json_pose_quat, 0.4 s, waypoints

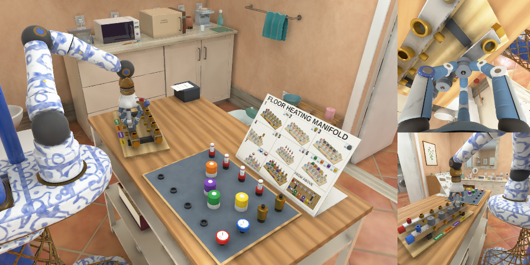R 398 217 103, -1 1 -100, -100 -7 1, 26, tips 0 -22 146, 18 10 146, -18 10 146. Base. Camera -25 -960 801, 47 71 -52, 84 -55 1
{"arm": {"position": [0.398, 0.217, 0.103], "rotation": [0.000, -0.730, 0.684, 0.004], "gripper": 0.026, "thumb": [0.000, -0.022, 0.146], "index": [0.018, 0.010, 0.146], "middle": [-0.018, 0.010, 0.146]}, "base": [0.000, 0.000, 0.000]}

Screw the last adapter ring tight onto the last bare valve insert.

{"arm": {"position": [0.398, 0.217, 0.099], "rotation": [0.001, -0.723, 0.691, 0.005], "gripper": 0.031, "thumb": [0.000, -0.025, 0.146], "index": [0.020, 0.011, 0.146], "middle": [-0.021, 0.012, 0.146]}}
